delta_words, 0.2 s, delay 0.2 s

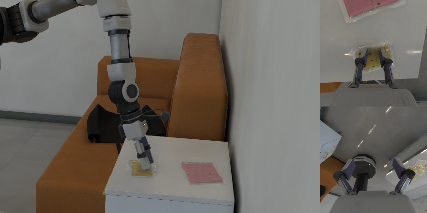R -423 450 915, 0 100 0, -76 0 -65, 96. L -2 618 1401, 35 93 -6, -16 0 -99, 32. Camera 643, 2 30 95, 100 -6 0

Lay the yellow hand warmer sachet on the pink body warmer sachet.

R left 1 L right 1 down 8 tipaway 0
